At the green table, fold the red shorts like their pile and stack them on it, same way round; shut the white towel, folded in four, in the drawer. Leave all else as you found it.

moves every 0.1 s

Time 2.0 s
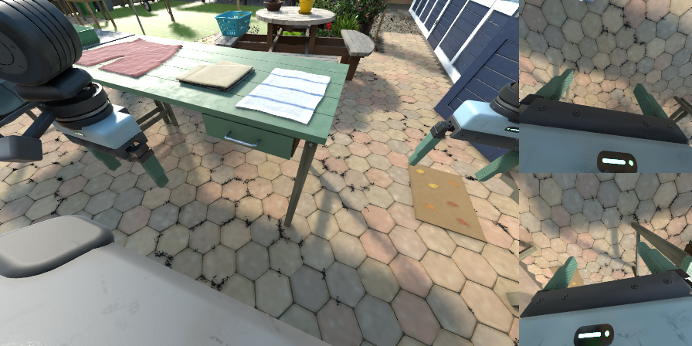C550 R597567307499600500406499535110e622524235 L442565304500600501407500536110e369532287 E520550

hold
E510494
E535478
E568456
E598437
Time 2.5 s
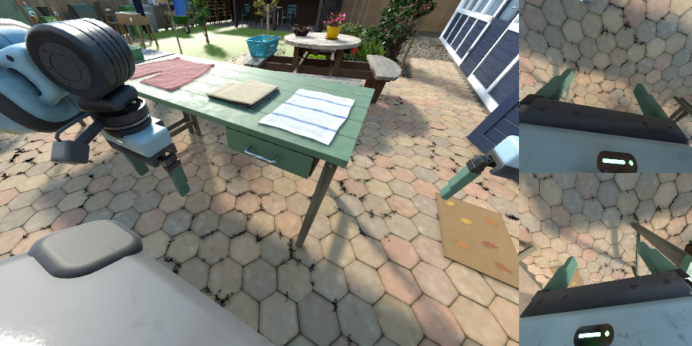C544 R609569288499600500414499551110e621526212 L456568311501600501414500552110e381534307 E531544

E614427
E612429
E591442
E556464
hold
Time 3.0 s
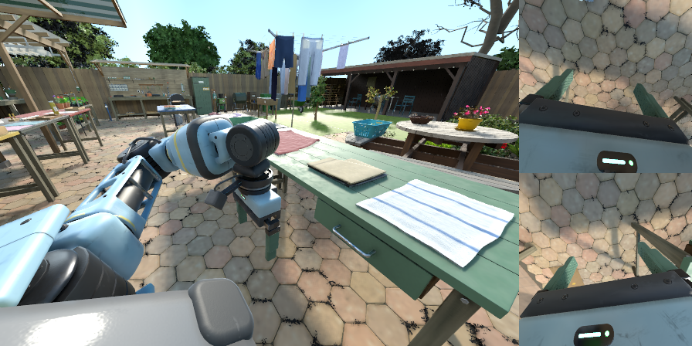C525 R624576227500600500449499586110e599533154 L501575320501600500449500586110e433542352 E559526

hold
hold
hold
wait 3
R500496500e501503501 L500497500e500499501
R500490500e501505502 L500491500e502497501
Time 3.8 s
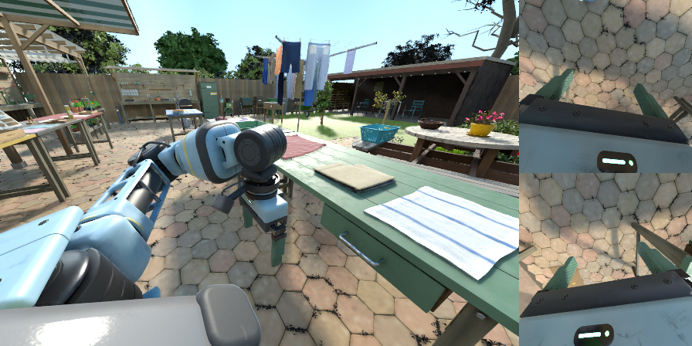C525 R624577224500600500450499587110e598535152 L502575320501600500451500587110e435542353 E560525

R500485500e500503503 L500485500e503494501
R500480500500500499500e499500504 L500480500e505493501
R500479500e499494504 L500480500e504490500
R500481500e498491503 L500481500e502488500
R500480500e498489504 L500480500501500499500e502486499
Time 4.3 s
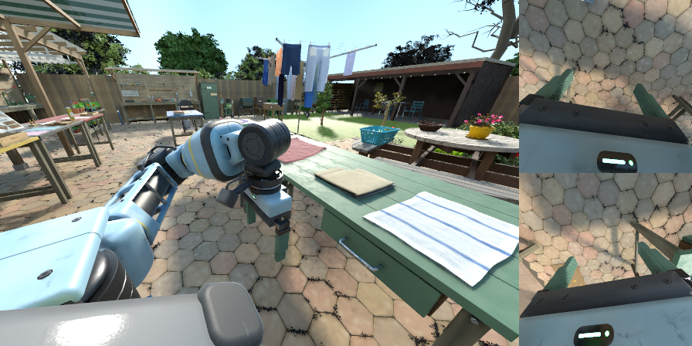C525 R626574225500600501450500587110e600541155 L504573321501600500451500587110e439546354 E560525

R500478501e498487504 L500478500e502484499
R500480501e498487503 L500480500500500500500e501484499
R500481500e498488503 L500481500e502485499
R500479500e498486503 L500480500e502484499
R500480500e498486503 L500481500e502485499
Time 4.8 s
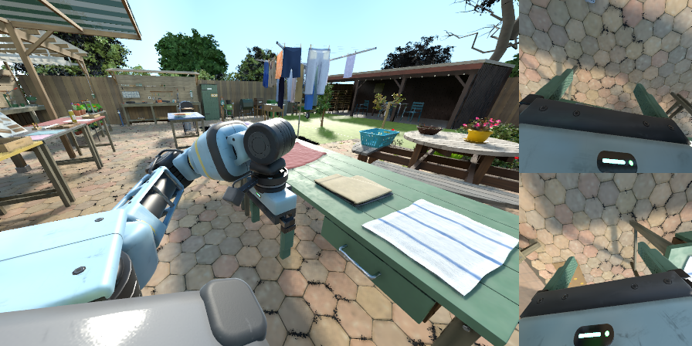C525 R629574227500600501450500587110e601545159 L507573323502600500451500587110e443548355 E560525

R500480500e498487503 L500480500e502485499
R500480500e498486503 L500481500e501485499
R500482500e498487502 L500482500e501486498
R500482500e497486502 L500482500e501484499
R501481500e497486502 L500481500e501484499
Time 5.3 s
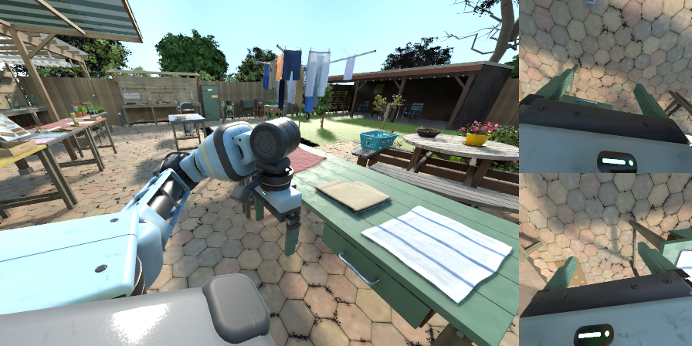C525 R632574228500600501450499587110e603548162 L510573324502600500451500587110e446551356 E560525

R500483500e497487502 L500483500e501486499
R500484500e497488503 L500484500e501487499
R500484500e496488503 L500484500e500486498
R500483500e495487503 L500483500e500484498
R500485501e495487504 L500484500e499484497
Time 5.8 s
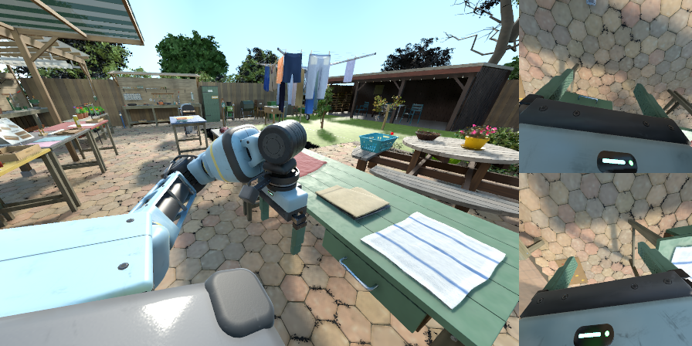C525 R635575230500600501450499587110e605552166 L513575326502600500451500587110e450554358 E560525

R500492501e495492503 L500490500e499488497
R501498500e496497502 L501496501500500501500e501496499
R500502500e499502502 L501501500e502502499
R500501500 L500501500e501502500
R500499500500500500500
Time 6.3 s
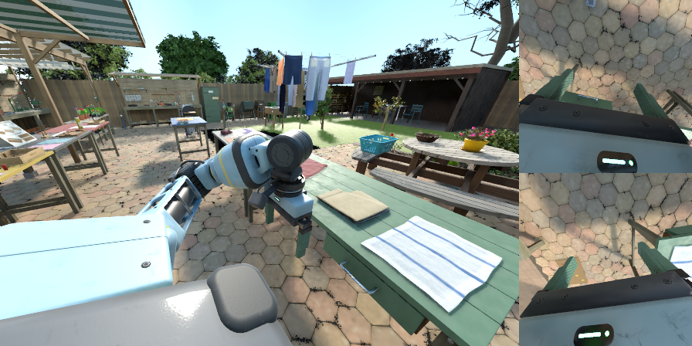C525 R638581232500600500450499587110e606557168 L516579328500600500451500587110e453557358 E560525

hold
hold
E491504
E468513
E436527
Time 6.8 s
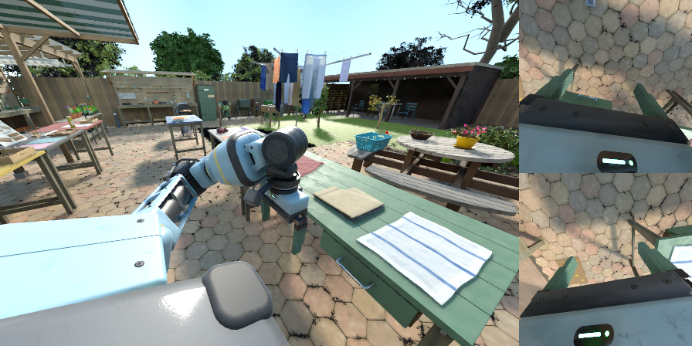C526 R637580238500600500446499584110e608556173 L511578328500600500447500585110e447557356 E558526

E404540
R500499500 E378551
E364557
E362557
E374552
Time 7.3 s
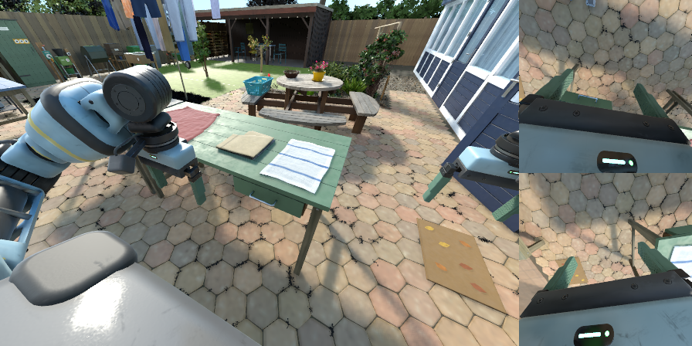C541 R604573318499600500407499537110e618550249 L449572317500600501407500537110e381550302 E521541

E399542
E433528
hold
hold
hold
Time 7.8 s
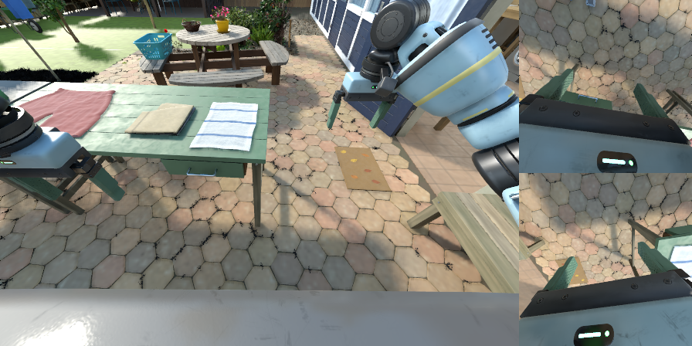C550 R564570352499600500400499500110e603546292 L420568294500600501400500501110e362547255 E500550

hold
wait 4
B501502500
B501504500
B501505500
B502506500
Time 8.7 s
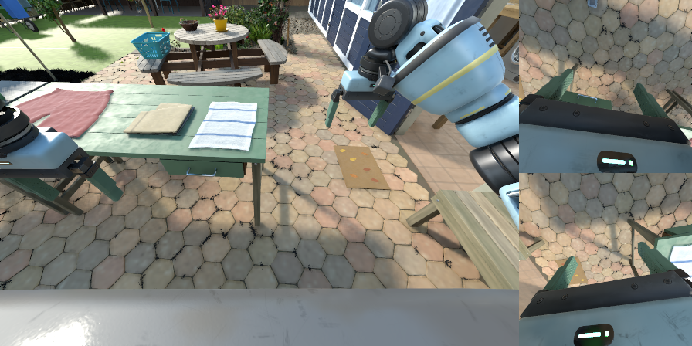C550 R564570352499600500400499500110e603546292 L420568294500600501400500501110e362547255 E500550

B503508499
B503510499
B503512499
B504513499
B505515499
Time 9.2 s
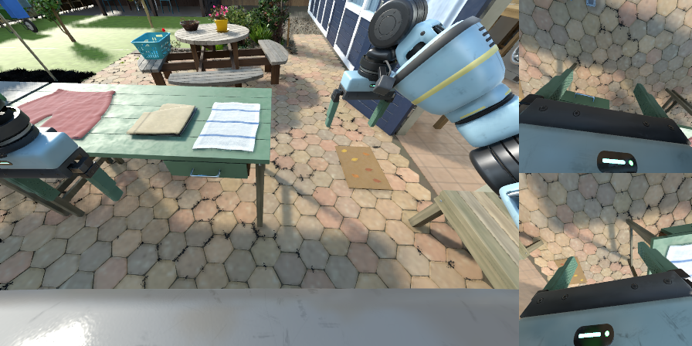C550 R564570352499600500400499500110e603546292 L420568294500600501400500501110e362547255 E500550

B505516500
B505517499
B506519499
B507521499
B507522499
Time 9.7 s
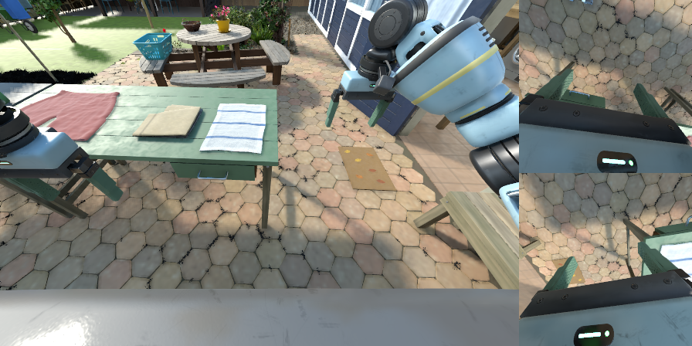C550 R564570352499600500400499500110e602546293 L420568294500600501400500501110e361547255 E500550

B507523499
B507524499
B508526498
B509527498
B509528498
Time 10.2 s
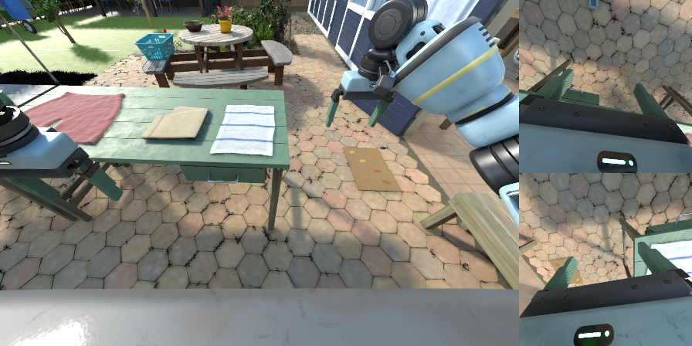C550 R564570352499600500400499500110e602546293 L420568294500600501400500501110e362547255 E500550

B509529499
B509531499
B510532498
B510533498
B511534498
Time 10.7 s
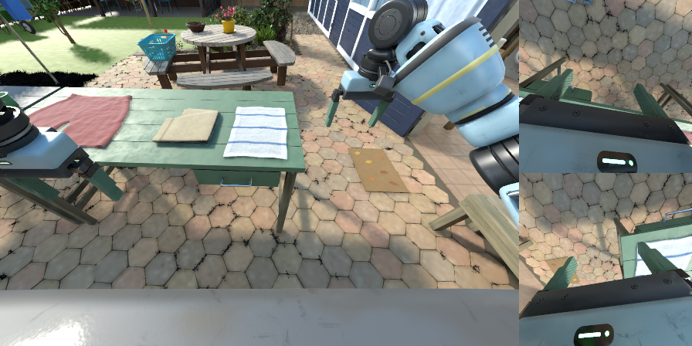C550 R564570352499600500400499500110e603546292 L420568294500600501400500501110e362547255 E500550

B511535498
B511535498
B511536498
B511537498
B511537498
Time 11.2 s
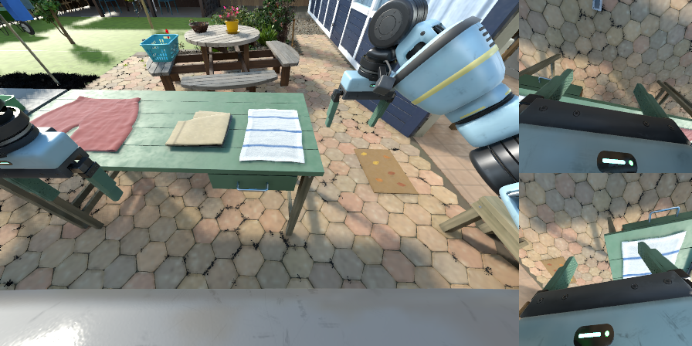C550 R564570352499600500400499500110e602546292 L420568294500600501400500501110e362547255 E500550

B512538498
B512538498
B512539498
B512540498
B513540498
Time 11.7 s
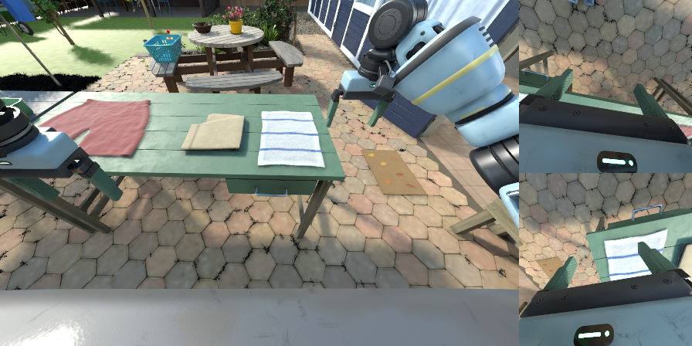C550 R564570352499600500400499500110e602546292 L420568294500600501400500501110e362547255 E500550

B513540498
B513540498
B512540498
B512540497
B513540497
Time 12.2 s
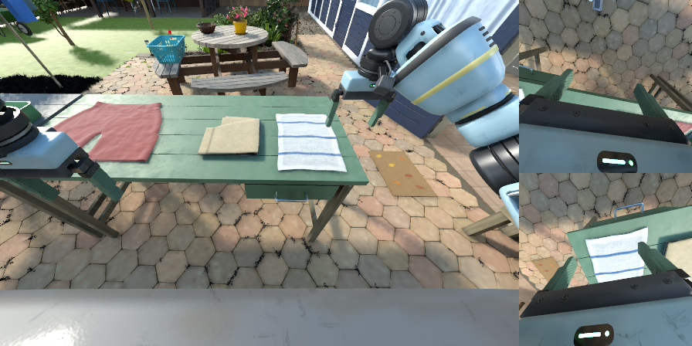C550 R564570352499600500400499500110e603546292 L420568294500600501400500501110e362547255 E500550

B513541498
B512540498
B512540498
B512539498
B512539498
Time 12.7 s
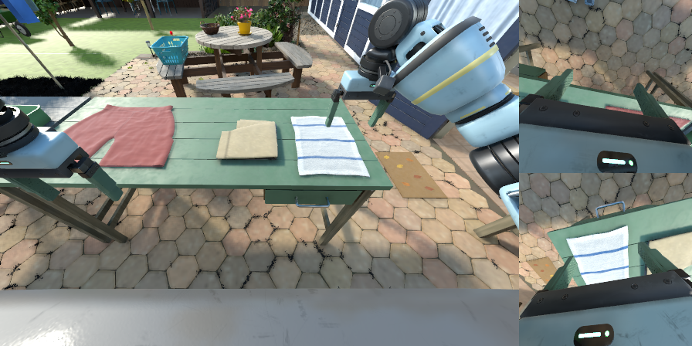C550 R564570352499600500400499500110e603546292 L420568294500600501400500501110e362547255 E500550

B512539498
B512538498
B512537498
B512537498
B511537498
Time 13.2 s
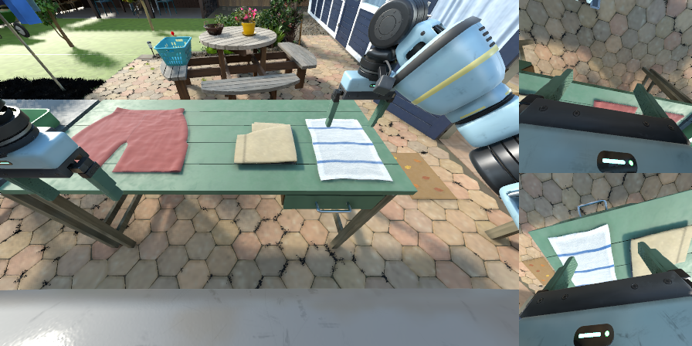C550 R564570352499600500400499500110e602546292 L420568294500600501400500501110e362547255 E500550

B511536498
B511535498
B511534498
B510533498
B510532498
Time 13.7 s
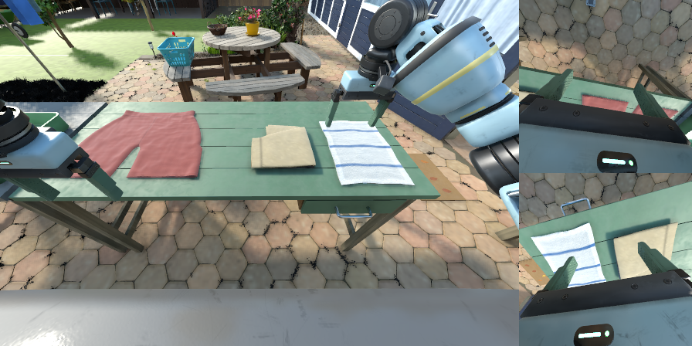C550 R564570352499600500400499500110e603546292 L420568294500600501400500501110e362547255 E500550

B510531498
B509531499
B509529499
B509528498
B508527498
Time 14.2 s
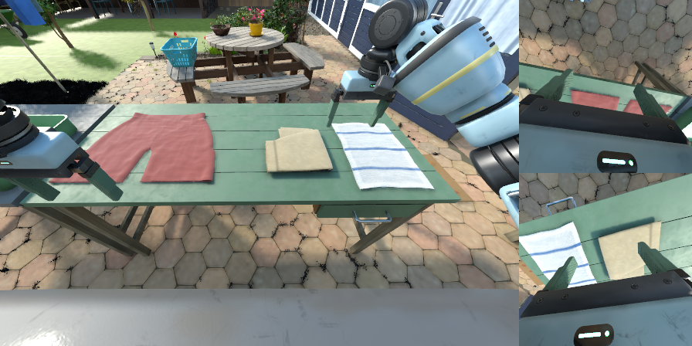C550 R564570352499600500400499500110e603546292 L420568294500600501400500501110e362547255 E500550

B508526499
B508524499
B507522499
B506521499
B506520499
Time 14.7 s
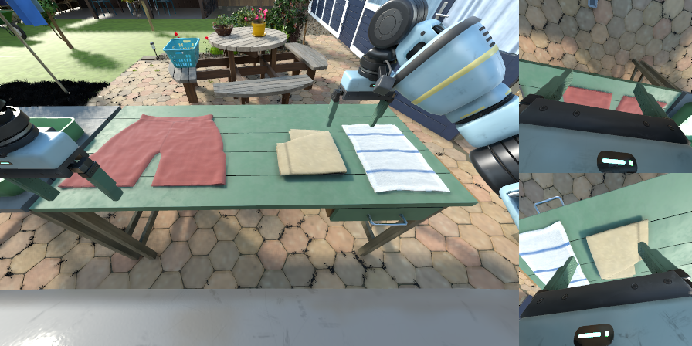C550 R564570352499600500400499500110e602546292 L420568294500600501400500501110e362547255 E500550

B506519499
B505517499
B505515499
B505514499
B504513499
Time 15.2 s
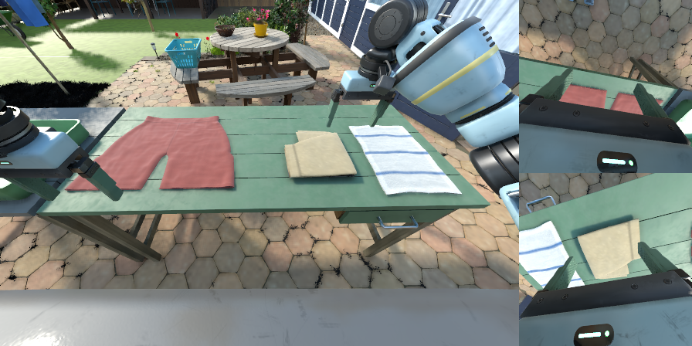C550 R564570352499600500400499500110e602546292 L420568294500600501400500501110e362547255 E500550

B503511499
B503509500
B502507500
B502506500
B501505499
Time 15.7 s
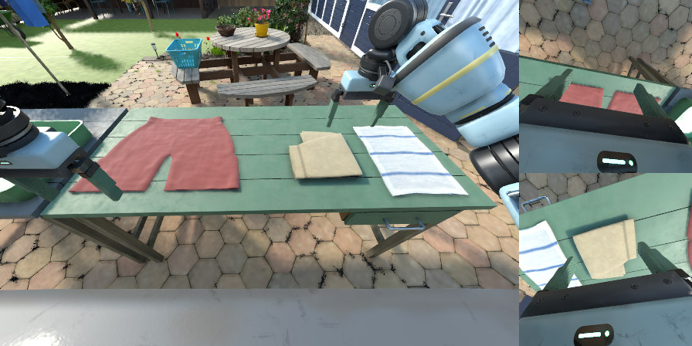C550 R564570352499600500400499500110e602546292 L420568294500600501400500501110e362547255 E500550

hold
hold
hold
hold
hold
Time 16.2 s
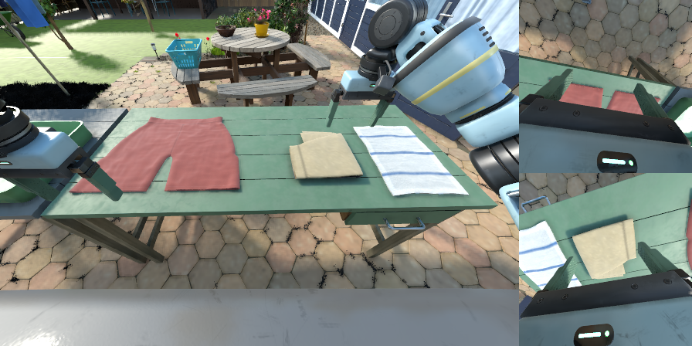C550 R564570352499600500400499500110e602546292 L420568294500600501400500501110e362547255 E500550

hold
hold
hold
B502500502
B509499510
B521498522
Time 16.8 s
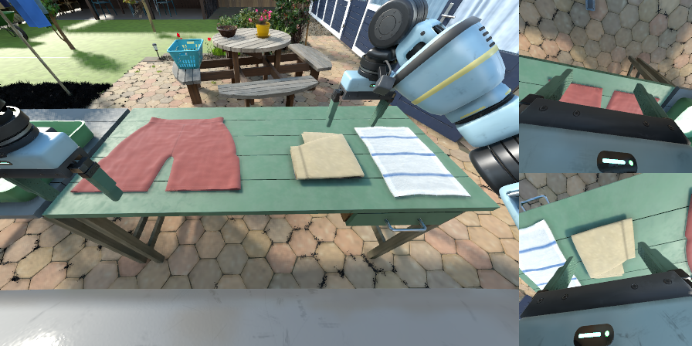C550 R564570352499600500400499500110e603547293 L420568294500600501400500501110e362547256 E500550

B532497534
B542496544
B550496553
B557497560
B561497565
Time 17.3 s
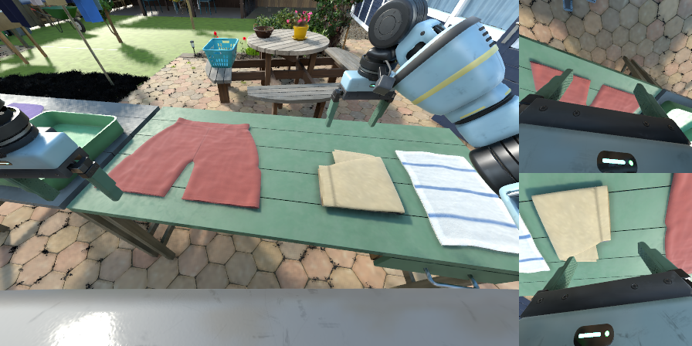C550 R564570352499600500400499500110e602546293 L420568294500600501400500501110e361547255 E500550

B564496568
B564496568
B562497566
B559497563
B552497556
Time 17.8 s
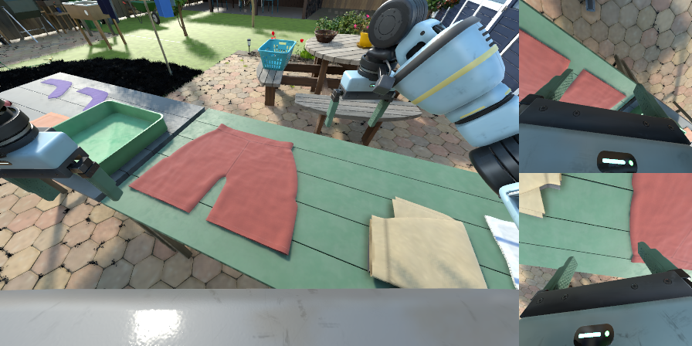C550 R564570352499600500400499500110e602546292 L420568294500600501400500501110e361547254 E500550

B545497548
B536497538
B526497528
B514498516
hold
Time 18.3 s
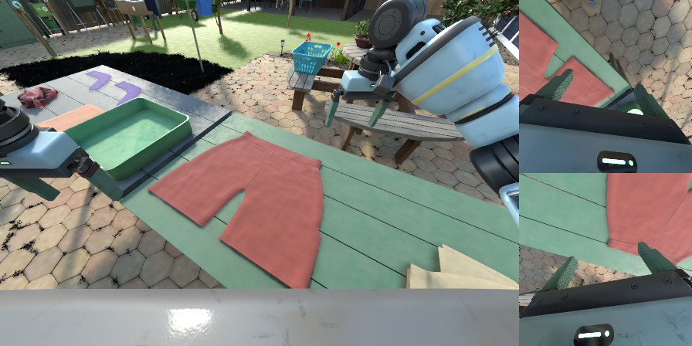C550 R564570352499600499400499500110e602546291 L420568294500600500400500501110e362547254 E500550

hold
hold
hold
hold
hold
